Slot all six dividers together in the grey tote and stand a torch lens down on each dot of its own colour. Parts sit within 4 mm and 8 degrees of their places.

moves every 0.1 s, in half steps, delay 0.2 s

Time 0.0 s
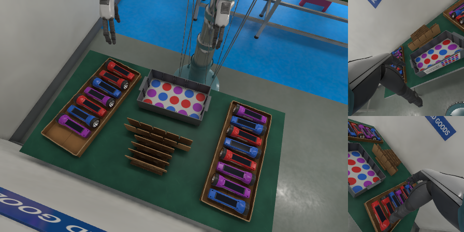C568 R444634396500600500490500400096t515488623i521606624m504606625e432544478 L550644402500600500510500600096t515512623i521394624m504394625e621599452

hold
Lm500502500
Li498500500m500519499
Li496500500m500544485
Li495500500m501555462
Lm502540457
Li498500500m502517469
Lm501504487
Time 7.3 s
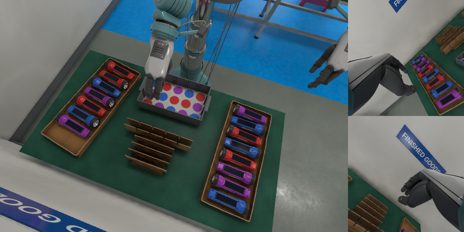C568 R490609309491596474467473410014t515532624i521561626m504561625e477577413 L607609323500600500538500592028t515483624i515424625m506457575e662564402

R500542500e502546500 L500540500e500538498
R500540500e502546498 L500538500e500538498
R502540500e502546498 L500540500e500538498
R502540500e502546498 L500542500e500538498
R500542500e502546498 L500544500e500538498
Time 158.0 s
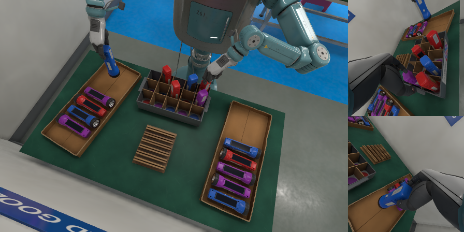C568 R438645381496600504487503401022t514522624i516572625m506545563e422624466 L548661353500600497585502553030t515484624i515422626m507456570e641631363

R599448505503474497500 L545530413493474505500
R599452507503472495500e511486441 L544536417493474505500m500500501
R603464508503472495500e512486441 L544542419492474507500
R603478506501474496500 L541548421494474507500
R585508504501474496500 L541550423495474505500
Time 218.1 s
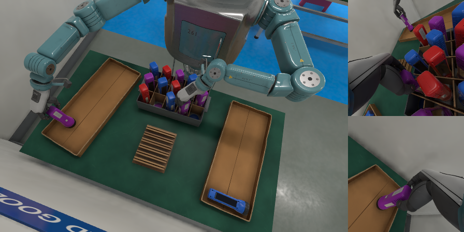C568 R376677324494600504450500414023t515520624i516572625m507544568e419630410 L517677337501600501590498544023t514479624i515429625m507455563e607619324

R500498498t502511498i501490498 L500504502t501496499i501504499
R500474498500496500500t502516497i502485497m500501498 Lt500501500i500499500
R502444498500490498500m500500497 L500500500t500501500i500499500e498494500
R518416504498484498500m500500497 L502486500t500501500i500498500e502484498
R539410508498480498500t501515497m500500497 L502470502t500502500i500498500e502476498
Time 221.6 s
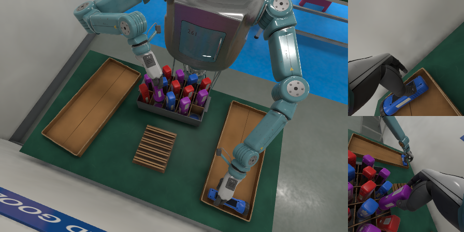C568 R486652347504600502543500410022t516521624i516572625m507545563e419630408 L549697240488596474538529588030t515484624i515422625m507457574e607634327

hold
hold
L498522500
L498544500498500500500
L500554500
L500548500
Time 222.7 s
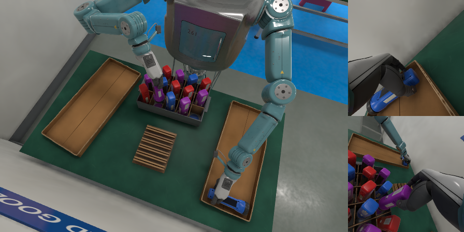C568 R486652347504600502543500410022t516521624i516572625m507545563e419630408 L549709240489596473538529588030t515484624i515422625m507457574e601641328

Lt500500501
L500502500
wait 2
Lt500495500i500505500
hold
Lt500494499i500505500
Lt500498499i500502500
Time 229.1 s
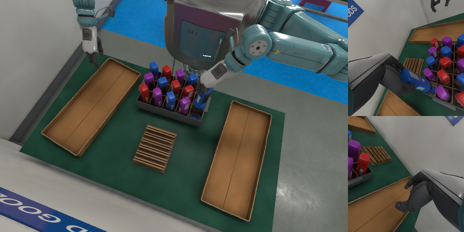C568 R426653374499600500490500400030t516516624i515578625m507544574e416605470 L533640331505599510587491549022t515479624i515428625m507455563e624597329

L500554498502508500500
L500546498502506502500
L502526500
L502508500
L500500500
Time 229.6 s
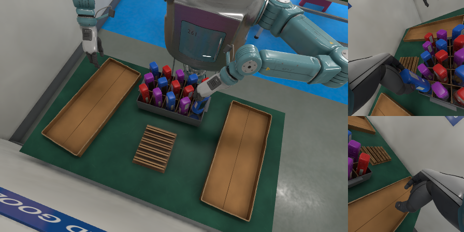C568 R426653374499600500491500400030t516516624i515578625m507544574e416605470 L533652331504599511590491544022t515479624i515428625m507455563e625603329

hold
hold
L500500502498500500500
L502500502496500499500
L502500502496500499500
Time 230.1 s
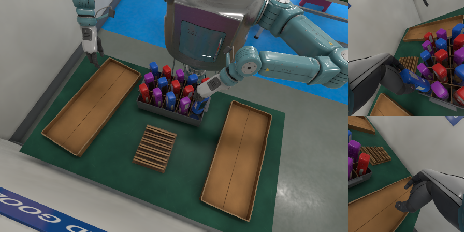C568 R426653374499600500491500400030t516516624i515578625m507544574e416605470 L533652331504599511589491544022t515479624i515428625m507455563e625603329

L502500500496500499500
L500500500
L500502502496502501500
L500512502
L500524502498500500500
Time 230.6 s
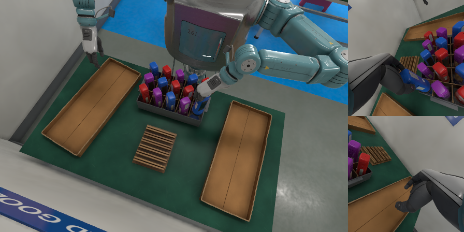C568 R426653374499600500491500400030t516516624i515578625m507544574e416605470 L533653331505600507590493544022t515479624i515428625m507455563e625603329

L500540500
L500556500
L500566500
L500568500
L500562500e498526498
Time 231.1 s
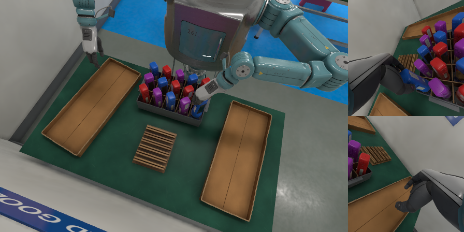C568 R426653374499600500491500400030t516516624i515578625m507544574e416605470 L533664331505600506590493544022t515479624i515428625m507455563e625609328

L500550500
L500536500
L500526500
hold
L500504500
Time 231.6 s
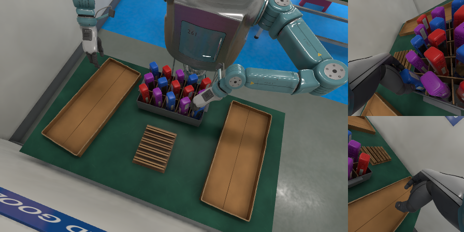C568 R426653374499600500491500400030t516516624i515578625m507544574e416605470 L533677331505600506590493544022t515479624i515428625m507455563e624615328

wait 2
L502502498t501488498i501511498
Lt500496499i500504499
L502500498t500501500i500499500
L500498500t500501500i500499500
L500486500t500502500i500498500
L500470500t500502500i500498500
L500454500t500503500i500497500
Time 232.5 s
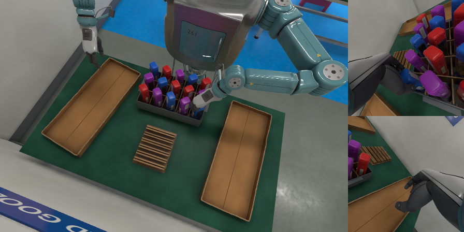C568 R426653374499600500491500400030t516516624i515578625m507544574e416605470 L533676331505600506590493544025t515481624i515426625m507455563e624615328

L504444501t500503500i500498500m500500501
L515438499m500501505
L531438496m500500506
L557450494m500500506
L579466492m500500506e578482545
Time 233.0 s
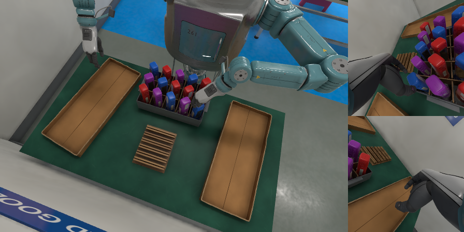C568 R426653374499600500491500400030t516516624i515578625m507544574e416605470 L535663331505600506590493544030t515484624i515423625m507456566e629608330

L590474491m500501505
L588476490i500499500
L571482493
L550488494
L527494498
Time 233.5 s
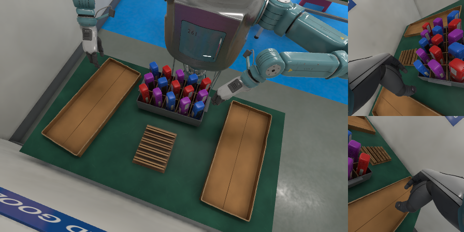C568 R426653374499600500491500400030t516516624i515578625m507544574e416605470 L556654329504600506590493544030t515484624i515423625m507456574e649607343

hold
hold
hold
L475500511t500502500i500499500
L448498524498502502500
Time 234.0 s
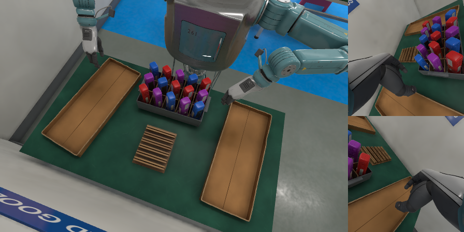C568 R426653374499600500490500400030t516516624i515578625m507544574e416605470 L561653328505600506590493544030t515484624i515422625m507456574e652607346

L423498537
L411500544498504502500e417482439
L404500547498504502500e405478439
L402498549497504503500e393478447
L402498549
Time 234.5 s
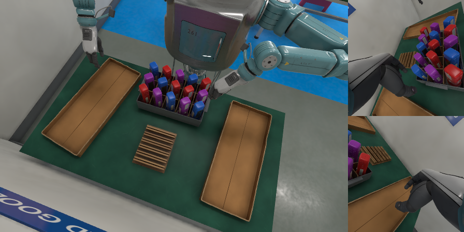C568 R426653374499600500490500400030t516516624i515578625m507544574e416605470 L544653336504600505591494542032t515486624i515421625m507456574e633603332

L404498549497502503500
L404498547497504503500
L404498547497504503500e380490487
L404500549497504503500e380490497
L404500549e387492504
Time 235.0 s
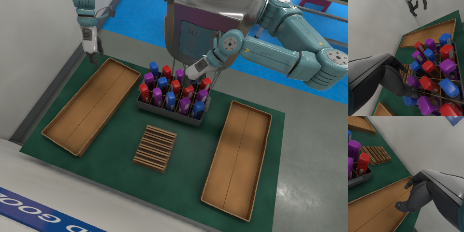C568 R426653374499600500490500400030t516516624i515578625m507544574e416605470 L518652349502600502592497539032t515486624i515421625m507456574e602600324

L406510546497504503500e391502514
L416522541e402512518
L443538529e434522513
L470544514
L491532504
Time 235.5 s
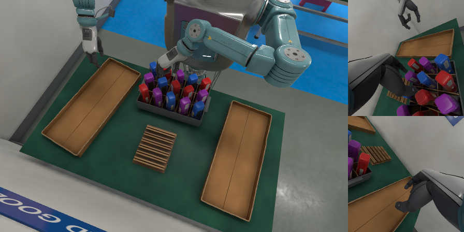C568 R426653374499600500490500400030t516516624i515578625m507544574e416605470 L494656361501600500593499537032t515486624i515421625m507456574e575601327

L500512502500502502500
hold
hold
L500520500500498500500
L500540500
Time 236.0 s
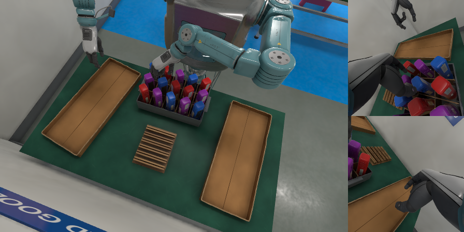C568 R426653374499600500491500400030t516516624i515578625m507544574e416605470 L492661362500600500593500536032t515486624i515421625m507456574e574603327

L500552502
L500554500
L502550500
L502542500e498524500
L500524500e498510502
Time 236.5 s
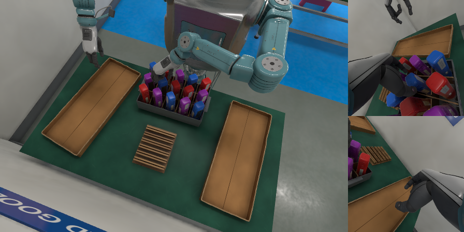C568 R426653374499600500491500400030t516516624i515578625m507544574e416605470 L492672362500600500593500537032t515486624i515421625m507456574e572612327

hold
L500502500
hold
hold
Lt500494500i500505500
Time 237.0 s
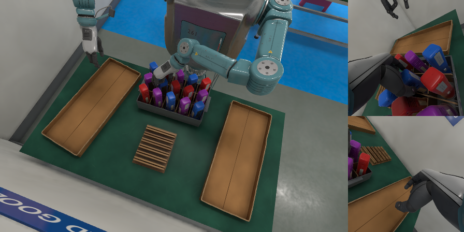C568 R426653374499600500490500400030t516516624i515578625m507544574e416605470 L492676362500600500593500537032t515486624i515421625m507456574e572613327

L500498500
hold
Lt500496500i500504500
Lt500496500i500504500
Lt500501500i501500500
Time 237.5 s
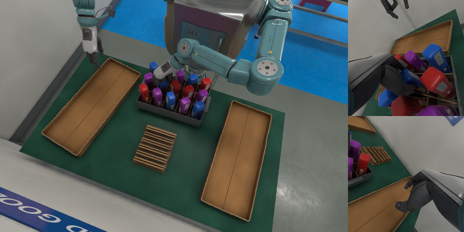C568 R426653374499600500491500400030t516516624i515578625m507544574e416605470 L492676362500600500593500537024t515480624i515427625m507456574e572613327

Lt501495499i501505499m500500499
Lt501488498i501511498m500500497
Lt501484497i501514497
Lm500500497
Lt501484497i502515497m500500497
Lm500500497
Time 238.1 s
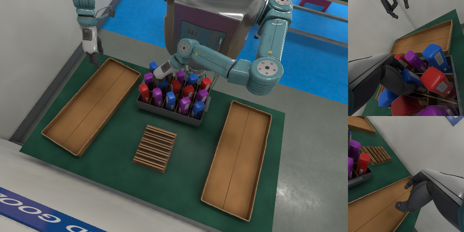C568 R426653374499600500491500400030t516516624i515578625m507544574e416605470 L492676362500600500593500537022t515479624i515428625m507456571e572613327

Lm500500497
L500498500m500500497
L500488500
L500468500m500500497
L500446500
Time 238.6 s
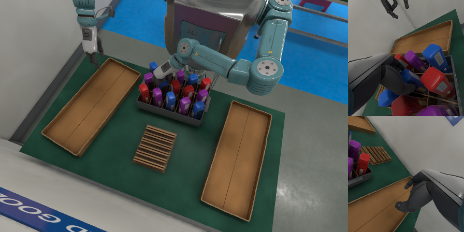C568 R426653374499600500491500400030t516516624i515578625m507544574e416605470 L492675362500600500593500537021t515479624i515428625m507456566e572613327

L498426500
L498416500500498500500m500499498e505442503
L500416500500496500500e505442505
L500432502500492500500e501456506
L498456502500488500500e494472507
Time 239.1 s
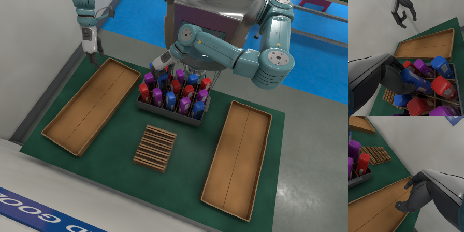C568 R426653374499600500491500400030t516516624i515578625m507544574e416605470 L492657362500600500592500538022t515479624i515428625m507455563e574601328

L497478503500490500500
hold
hold
hold
L500506500502500500500
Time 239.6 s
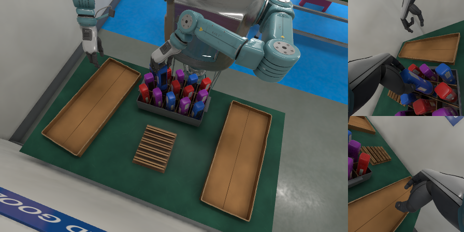C568 R426653374499600500490500400030t516516624i515578625m507544574e416605470 L491651363500600500590500544022t515479624i515428625m507455562e572597329

L500512500504500501500
L500524498
L500534498
L500548500
L500558500
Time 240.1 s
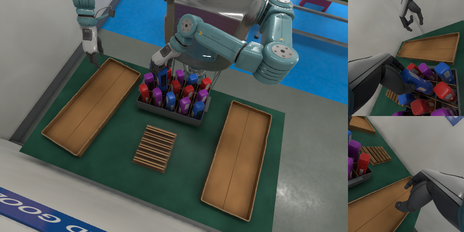C568 R426653374499600500491500400030t516516624i515578625m507544574e416605470 L491656362500600502590500544022t515479624i515428625m507455562e573601328

L500566500
L500566500e494536499
L500558502e494530501
L500546500e496526501
L500532500
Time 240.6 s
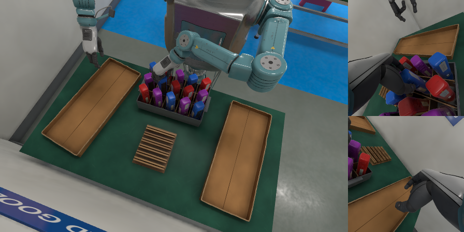C568 R426653374499600500491500400030t516516624i515578625m507544574e416605470 L491672362500600501590500544022t515478624i515428625m507455562e571610328

L500522500
L502512500
hold
hold
L500506498
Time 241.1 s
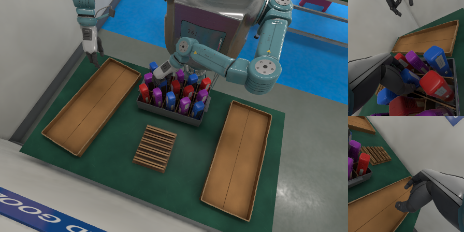C568 R426653374499600500490500400030t516516624i515578625m507544574e416605470 L491677363499600501590500544022t515479624i515428625m507455562e571613328

hold
Lt501492499i501508499
Lt500499500i500501500
L500504498t500501500i500499500
L500502498t500501500i500498500
L502492500t500502500i500498500
L502478500t500502500i500497500
L500462500t500503500i500497500
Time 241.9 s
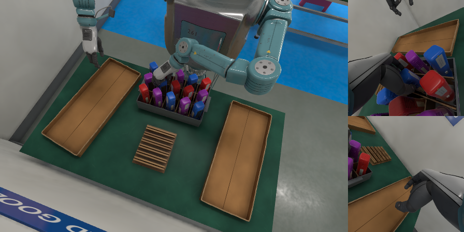C568 R426653374499600500491500400030t516516624i515578625m507544574e416605470 L491677362500600502590500544025t515481625i515426625m507455562e571613328

L498448500t500503500i500498500m500501502
L509442494m500501506
L526438483m500500507e537452491
L549448470m500500506
L573470456m499500506
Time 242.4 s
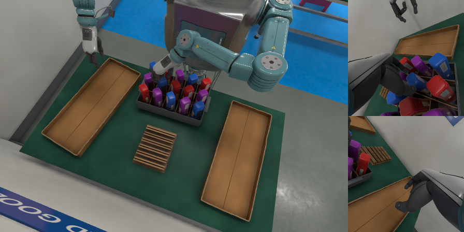C568 R426653374499600500491500400030t516516624i515578625m507544574e416605470 L493665362500600501590500544030t515484625i515423625m507456566e575605327

L587486447i500499500
L590490443m500500503
L589490445e620492501
L589490445
L590490443
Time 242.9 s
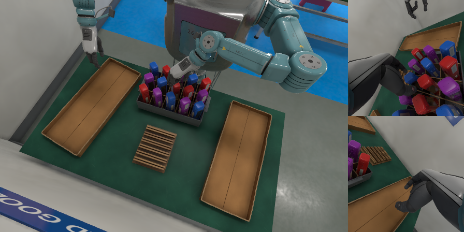C568 R426653374499600500491500400030t516516624i515578625m507544574e416605470 L513658349499600501590500544030t515484625i515422625m506456574e603602324

L590492443
L590490443
L589490445
L589490445
L590490443e589504560
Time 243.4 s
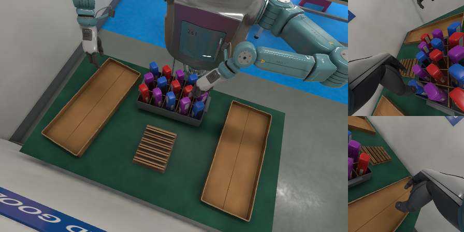C568 R426653374499600500491500400030t516516624i515578625m507544574e416605470 L537655334499600502590500544030t515484625i515422625m506456574e634604333

Re500506500 L580490450e570508556
L563494462e547510541
L540498476e526510524
L517496487e508502510
Le503496503
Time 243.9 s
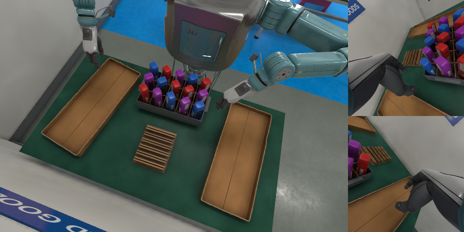C568 R426653374499600500491500400030t516516624i515578625m507544574e416606470 L557653322499600502590500544030t515484625i515422625m506456574e651606345

hold
hold
hold
hold
hold
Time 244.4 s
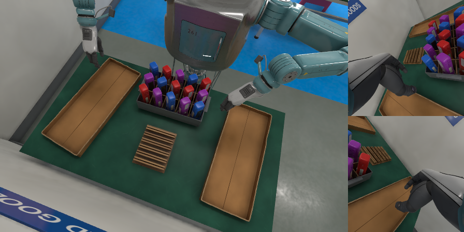C568 R426653374499600500491500400030t516516624i515578625m507544574e416606470 L558653321499600501590500544030t515484625i515422625m506456574e651606346

hold
hold
hold
hold
hold
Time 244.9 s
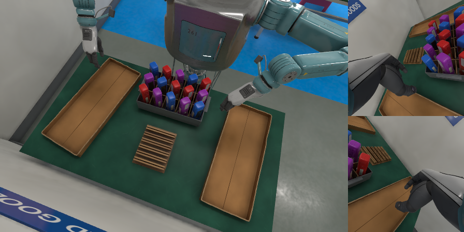C568 R426653374499600500491500400030t516516624i515578625m507544574e416606470 L558653321499600501590500544030t515484625i515422625m506456574e651606346

hold
hold
hold
hold
hold
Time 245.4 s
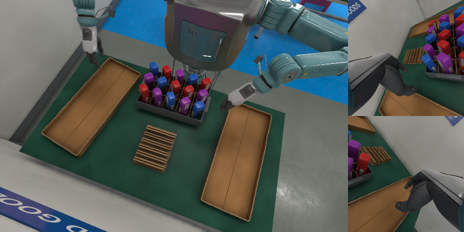C568 R426653374499600500491500400030t516516624i515578625m507544574e416606470 L558653321499600501590500544030t515484625i515422625m506456574e651606346

done
